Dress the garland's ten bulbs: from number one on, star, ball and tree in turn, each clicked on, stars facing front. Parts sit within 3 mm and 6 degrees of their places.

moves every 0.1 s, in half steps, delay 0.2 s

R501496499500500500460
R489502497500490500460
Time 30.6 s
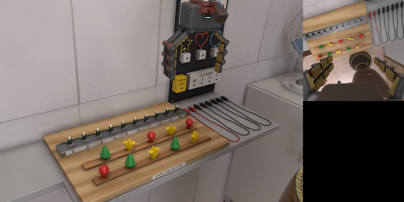C527 R533566425500600500592500538132e588434360

R468512491500474500460
R452520489500462500500
R445522490500460500460
R447522488500460503460
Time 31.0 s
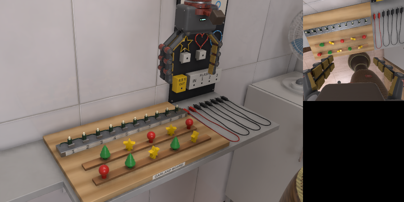C527 R529568424500600500587500549125e586435361

R450522489500460503460
R451522487500460503460
R450522489500460500460
R450524489500460500460
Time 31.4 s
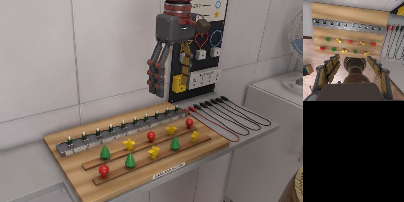C527 R518573422500600500570500572090e578438365

R448526490500458503460
R450526489500458503463
R452528489499460501500
R452528489500460500500
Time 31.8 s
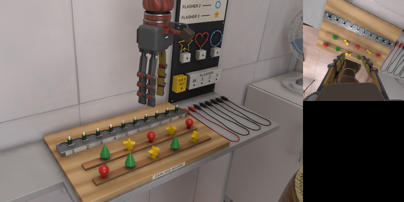C527 R506579420500600500546500589053e570443368

R454532490501460501500
R459530491500460503500
R469528493500460503500
R482522495500470503500
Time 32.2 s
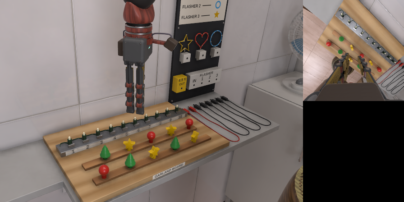C527 R496586418501600500519500598030e561448370

R495520497501484501500
R501512499
R504504499500500500500
hold
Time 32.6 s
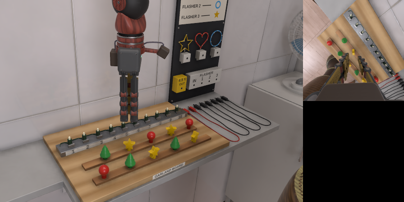C527 R492591418500600500501500600030e557451372

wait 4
R506494498
R506492498
hold
hold
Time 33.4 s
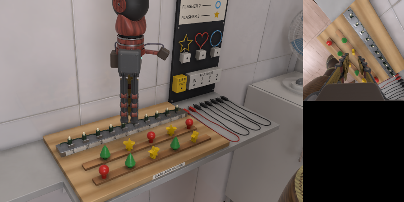C527 R493591418500600500502500600030e556452372

hold
R501524499
R500550500
R500566497499500501500
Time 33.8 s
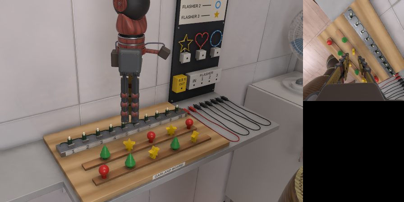C527 R493591417500600500502500600030e557451372

R497562500500500503500
R503564497
R504562499
R504550499
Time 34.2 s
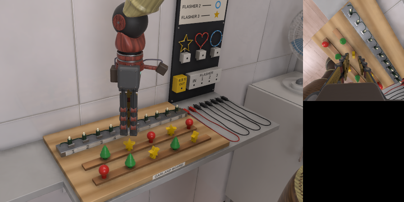C527 R492603418500600499502501600030e551457376

R503534500
R503516497
hold
R501496499
